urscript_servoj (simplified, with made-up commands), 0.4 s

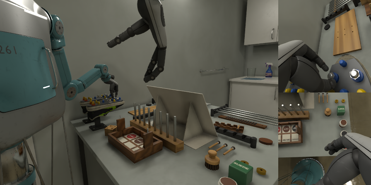R joints 84 18 -70 82 -84 95 -115, 412 -6 424, -72 23 -66, 69 19 -69, 96, tips 15 -12 123, 21 106 124, 4 106 125. L joints -6 16 70 103 9 -78 8, 153 684 192, 1 0 -100, -29 -96 0, 12, tips 15 -28 124, 15 -66 126, 7 -43 74. Torso joints 478. Base. Camera 482 -394 416, -13 97 -18, 99 13 -4
right: servoj([1.4595, 0.3073, -1.2144, 1.4249, -1.4706, 1.6601, -2.0124])
right: rq_move(0)
right: set_thumb([0.015, -0.012, 0.123])
right: set_index([0.021, 0.106, 0.124])
right: set_middle([0.004, 0.106, 0.125])
left: servoj([-0.1082, 0.2711, 1.2281, 1.8026, 0.1568, -1.3637, 0.1432])
left: rq_move(224)
left: set_thumb([0.015, -0.028, 0.124])
left: set_index([0.015, -0.066, 0.126])
left: set_middle([0.007, -0.043, 0.074])
set_torso([0.478])
set_base([0.000, 0.000, 0.0000])

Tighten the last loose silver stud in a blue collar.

right: servoj([1.4587, 0.3071, -1.2145, 1.4240, -1.4705, 1.6596, -2.0130])
left: servoj([0.2360, 0.2435, 1.1574, 1.6825, -0.6089, -1.5679, 0.8342])
left: rq_move(223)
left: set_index([0.015, -0.066, 0.125])
left: set_middle([0.007, -0.043, 0.073])
